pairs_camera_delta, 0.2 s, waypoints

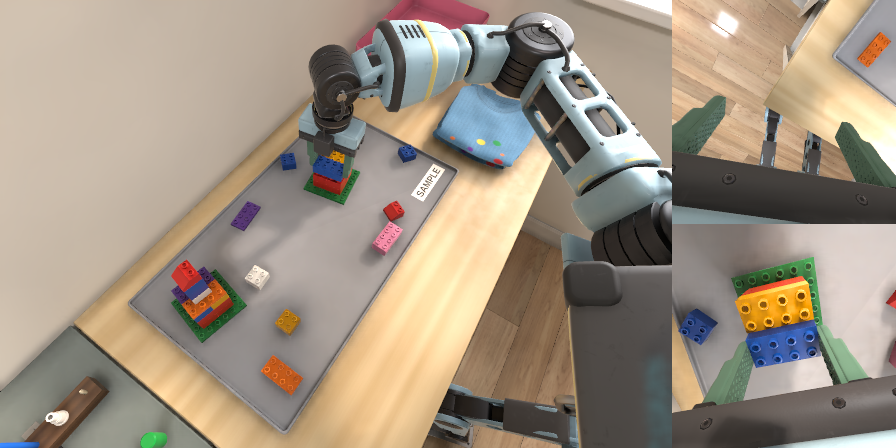R -12 -120 732, -4 50 87, 91 37 -17, 62. L -42 294 298, -4 51 86, 24 -83 50, 110. Base. Camera 1431, 4 -51 -86

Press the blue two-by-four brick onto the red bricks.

R: position x=+0 y=+2 z=+5 grip=-10 | L: position x=+0 y=+0 z=+0 | base forward=+0 left=+0 turn_left=+0.0
